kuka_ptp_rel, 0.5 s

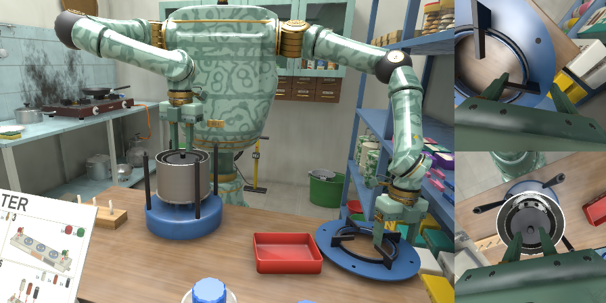R joints 94 22 -109 118 -123 87 -94, 330 -60 234, -1 0 -100, 25 97 0, 34. L joints 69 62 -118 70 108 -44 35, 378 514 26, 3 1 -100, -28 96 0, 85. Torso joints 455. Base. Camera 1066 169 463, -94 -13 -30, -14 99 2

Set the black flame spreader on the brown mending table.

R: PTP_REL {A1 -2.44, A2 -0.89, A3 -1.65, A4 -1.78, A5 -2.10, A6 -1.78, A7 0.76}
L: PTP_REL {A1 -3.34, A2 -2.57, A3 1.54, A4 -4.69, A5 3.08, A6 1.36, A7 -3.95}
L: GRIP(79.0)
